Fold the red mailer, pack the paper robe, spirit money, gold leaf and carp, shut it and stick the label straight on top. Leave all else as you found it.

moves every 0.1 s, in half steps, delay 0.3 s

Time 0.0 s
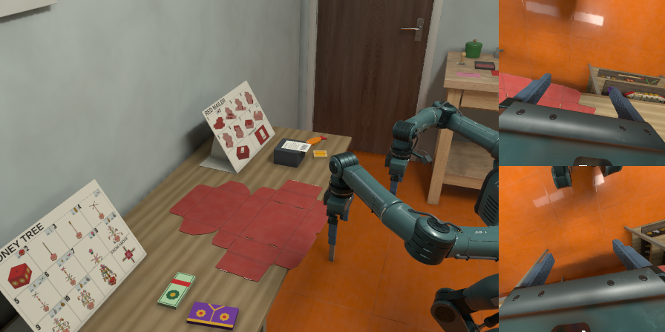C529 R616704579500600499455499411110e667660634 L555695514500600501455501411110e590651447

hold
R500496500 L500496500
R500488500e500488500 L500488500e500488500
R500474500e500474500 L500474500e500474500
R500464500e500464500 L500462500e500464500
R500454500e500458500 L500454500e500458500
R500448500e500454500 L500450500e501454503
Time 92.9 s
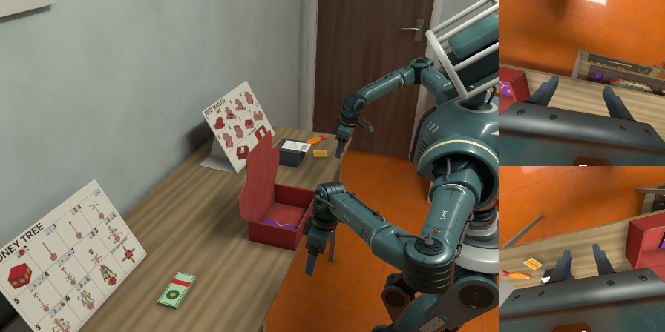C529 R577698635484598507460500408040e653627661 L534695482487599506460500408083e574635412

B549488501
B555486501
B557485501
B555486501
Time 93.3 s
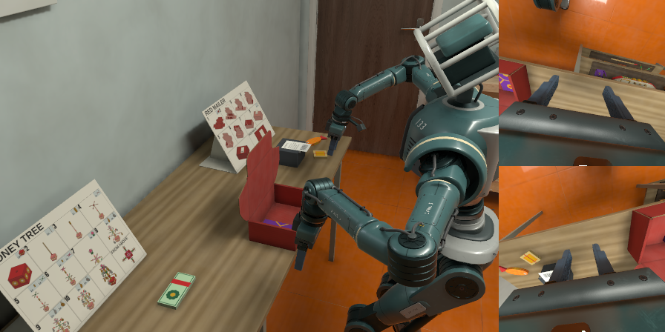C529 R566698643484598507460500408040e639627671 L523695490487599506461500408083e561635422

B550488501
B541490501
B530492501
B516496500
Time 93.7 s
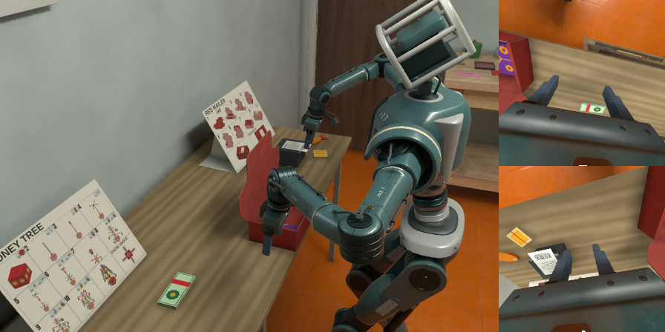C529 R545698659484598507461500408040e619627687 L502695506487599505461500408083e541635437

hold
hold
hold
hold
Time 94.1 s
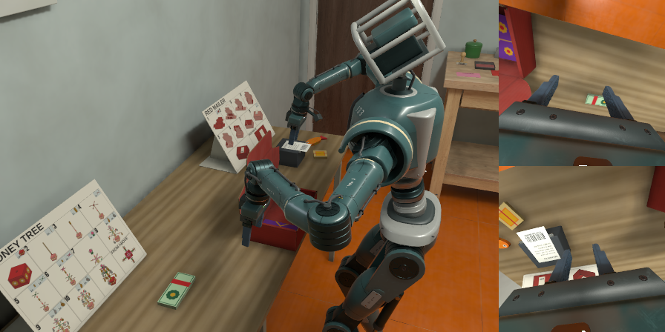C529 R535698666484599506461500408040e611627692 L493696513487599505461500408083e534636442

hold
hold
hold
R534514541500490500540 L468508495499474502505
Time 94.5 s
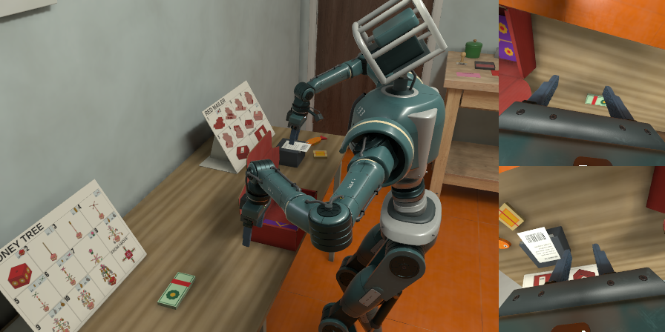C529 R536698665484598507461500408040e612627692 L494695512487599505461500408083e534635442

R567526583502482501540 L435518488499448502500
R581532599501478503540 L426520487499440502500
R580530596501478503536 L426520487500440504500
R580530593502478501500 L425522486500440504500
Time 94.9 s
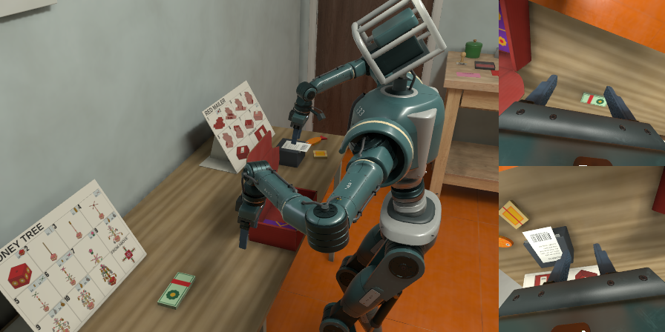C529 R543701674483598506467500406052e623629692 L486697511486599502480499402088e531638444

R579530595502478501500 L425520486498440503500
R578530597502478501500 L425520486498440503500
R573528589502480501500 L426518487500440504500
R546518555502488501500 L427520485500440504500
